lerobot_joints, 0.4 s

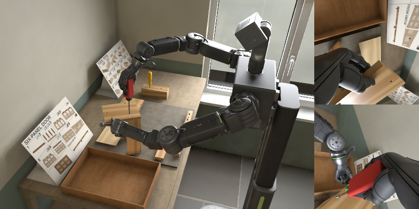R joints 97 19 -88 71 94 -56 4, 625 22 1285, 0 5 -100, 64 76 4, 33, tips -2 19 102, 21 62 105, 5 68 105, -13 65 103, -23 61 92. L joints 62 23 -71 49 110 -40 120, 709 68 1090, 52 -85 0, 0 0 100, 9, tips 13 -29 104, 20 -51 105, 5 -51 105, -8 -36 47, -18 -35 43. Torso joints 933. Base. Camera 135 1249 2134, 22 -78 -58, -96 -28 2
{"right_j1.pos": 96.5, "right_j2.pos": 19.0, "right_j3.pos": -88.0, "right_j4.pos": 71.4, "right_j5.pos": 94.3, "right_j6.pos": -56.4, "right_j7.pos": 3.6, "right_grip.pos": 41, "right_thumb_x.pos": -2.1, "right_thumb_y.pos": 19.3, "right_thumb_z.pos": 101.7, "right_index_x.pos": 20.7, "right_index_y.pos": 61.7, "right_index_z.pos": 105.0, "right_middle_x.pos": 4.7, "right_middle_y.pos": 67.8, "right_middle_z.pos": 105.4, "right_ring_x.pos": -12.6, "right_ring_y.pos": 65.3, "right_ring_z.pos": 102.6, "right_little_x.pos": -23.2, "right_little_y.pos": 60.8, "right_little_z.pos": 92.0, "left_j1.pos": 61.6, "left_j2.pos": 22.7, "left_j3.pos": -71.0, "left_j4.pos": 48.8, "left_j5.pos": 110.4, "left_j6.pos": -39.7, "left_j7.pos": 120.0, "left_grip.pos": 11, "left_thumb_x.pos": 13.3, "left_thumb_y.pos": -28.9, "left_thumb_z.pos": 103.7, "left_index_x.pos": 20.1, "left_index_y.pos": -50.5, "left_index_z.pos": 105.2, "left_middle_x.pos": 5.4, "left_middle_y.pos": -50.7, "left_middle_z.pos": 104.5, "left_ring_x.pos": -8.2, "left_ring_y.pos": -35.7, "left_ring_z.pos": 46.7, "left_little_x.pos": -18.4, "left_little_y.pos": -34.9, "left_little_z.pos": 43.2, "t1.pos": 932.8, "forward.pos": 0.0, "left.pos": 0.0, "turn_left.pos": 0.0}

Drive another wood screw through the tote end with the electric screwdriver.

{"right_j1.pos": 96.2, "right_j2.pos": 19.1, "right_j3.pos": -88.1, "right_j4.pos": 71.7, "right_j5.pos": 93.9, "right_j6.pos": -56.1, "right_j7.pos": 3.8, "right_grip.pos": 22, "right_thumb_x.pos": 14.3, "right_thumb_y.pos": 66.2, "right_thumb_z.pos": 75.9, "right_index_x.pos": 17.2, "right_index_y.pos": 36.2, "right_index_z.pos": 95.2, "right_middle_x.pos": 3.2, "right_middle_y.pos": 45.6, "right_middle_z.pos": 98.4, "right_ring_x.pos": -9.7, "right_ring_y.pos": 56.6, "right_ring_z.pos": 101.1, "right_little_x.pos": -23.1, "right_little_y.pos": 60.6, "right_little_z.pos": 92.0, "left_j1.pos": 61.6, "left_j2.pos": 22.8, "left_j3.pos": -71.0, "left_j4.pos": 49.1, "left_j5.pos": 110.4, "left_j6.pos": -39.6, "left_j7.pos": 120.1, "left_grip.pos": 0, "left_thumb_x.pos": 20.8, "left_thumb_y.pos": -72.7, "left_thumb_z.pos": 70.5, "left_index_x.pos": 14.5, "left_index_y.pos": -21.3, "left_index_z.pos": 87.6, "left_middle_x.pos": 3.3, "left_middle_y.pos": -25.5, "left_middle_z.pos": 87.9, "left_ring_x.pos": -8.2, "left_ring_y.pos": -35.8, "left_ring_z.pos": 46.4, "left_little_x.pos": -17.9, "left_little_y.pos": -34.1, "left_little_z.pos": 43.8, "t1.pos": 932.9, "forward.pos": 0.0, "left.pos": 0.0, "turn_left.pos": 0.0}
